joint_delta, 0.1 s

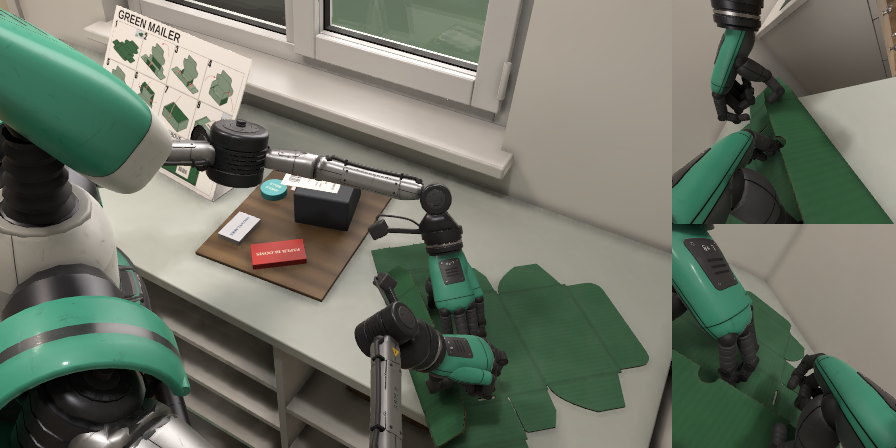R joints 69 54 -76 118 22 -79 82, 543 -180 821, 17 -4 -98, 95 -24 18, 27, tips 16 18 106, 16 77 107, 6 43 74, -10 40 66, -21 39 60. L joints 82 9 -78 50 106 -66 -73, 582 -59 794, 7 -4 -100, 22 98 -3, 96, tips 15 13 123, 21 -106 124, 3 -108 125, -13 -107 122, -28 -104 102. Torso joints 198. Base. Camera 136 -596 1618, 31 68 -66, 91 -41 1

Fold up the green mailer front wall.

R498497499489498506499499t500500499i500500500m500500499r500500500l500500500 L495485494472497495488494t499491503m503508502 B500500500
